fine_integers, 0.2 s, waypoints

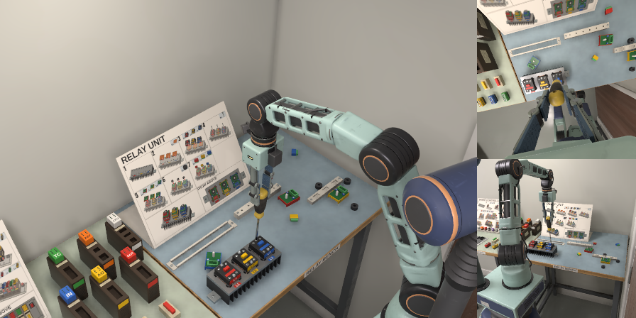R 501 92 268, -4 0 -100, 14 -99 -1, 31. Base. Camera -337 883 1382, 58 -49 -65, -62 -78 4
50124,9222,26802,-31264,-2263,591,3070,0,0,0

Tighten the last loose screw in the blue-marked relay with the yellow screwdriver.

50081,9357,26502,-30868,4949,550,2205,-9,44,0
